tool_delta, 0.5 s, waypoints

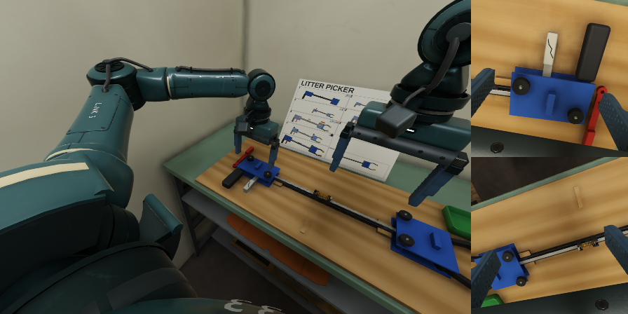R 237 214 219, 0 100 0, -75 0 67, 110. L 55 319 423, 0 100 -1, -77 0 64, 110. Base. Head 42 37. Camera 450, 0 60 80, 100 0 0

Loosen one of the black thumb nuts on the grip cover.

R501500500 L500499500 B599504553
